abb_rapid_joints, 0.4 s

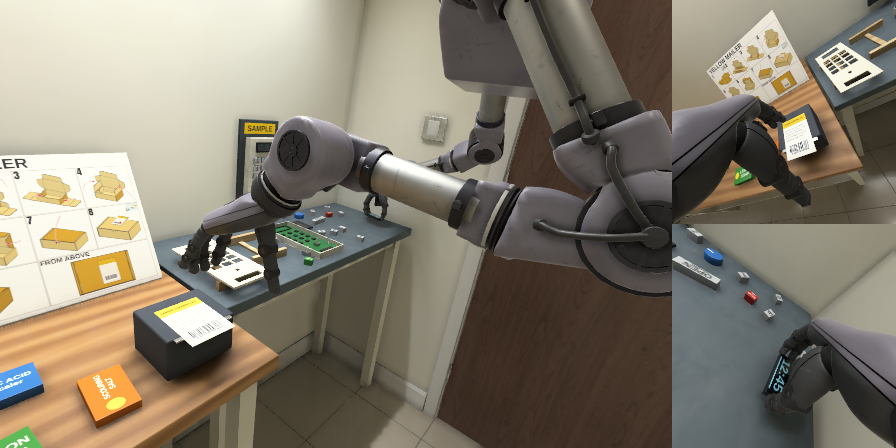R joints -12 41 70 36 -27 14, 360 -627 40, -1 -1 -100, 93 -37 0, 62, tips 15 8 124, 24 85 125, 5 85 125, -11 40 61, -27 38 56. L joints -42 14 139 3 -60 12, 260 300 188, 0 0 -100, -100 0 0, 96, tips 15 12 123, 26 -105 124, 5 -106 125, -16 -106 122, -40 -102 103. Torso joints 698. Base. Camera -42 676 443, 38 -87 -32, -89 -43 13
T_ROB_R: MoveAbsJ [-11.8,41.4,69.8,36.2,-27.4,14.4], vmax, fine, tool0;
T_ROB_R: g_MoveTo 61.9;
T_ROB_R: Set_thumb [14.9,8.3,124.3];
T_ROB_R: Set_index [24.0,85.0,125.4];
T_ROB_R: Set_middle [5.0,85.2,125.4];
T_ROB_R: Set_ring [-11.4,40.5,61.1];
T_ROB_R: Set_little [-27.1,37.5,55.9];
T_ROB_L: MoveAbsJ [-41.9,13.6,139.0,3.0,-59.8,11.9], vmax, fine, tool0;
T_ROB_L: g_MoveTo 96.0;
T_ROB_L: Set_thumb [15.0,12.0,123.1];
T_ROB_L: Set_index [25.9,-105.4,124.4];
T_ROB_L: Set_middle [5.0,-106.2,125.3];
T_ROB_L: Set_ring [-16.1,-106.3,121.7];
T_ROB_L: Set_little [-39.7,-102.0,103.2];
Set_torso [698.3];
Set_base [0.0,0.0,0.0];

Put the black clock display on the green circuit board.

T_ROB_R: MoveAbsJ [-15.2,45.4,89.6,50.5,-37.9,-8.3], vmax, fine, tool0;
T_ROB_R: g_MoveTo 47.1;
T_ROB_R: Set_thumb [15.6,17.2,124.1];
T_ROB_R: Set_index [24.0,79.3,125.3];
T_ROB_R: Set_middle [5.0,81.6,125.3];
T_ROB_R: Set_ring [-11.5,41.0,57.8];
T_ROB_R: Set_little [-27.1,38.0,53.6];
T_ROB_L: MoveAbsJ [-41.9,13.6,139.1,3.0,-59.9,11.9], vmax, fine, tool0;
Set_base [-0.1,0.0,0.0];
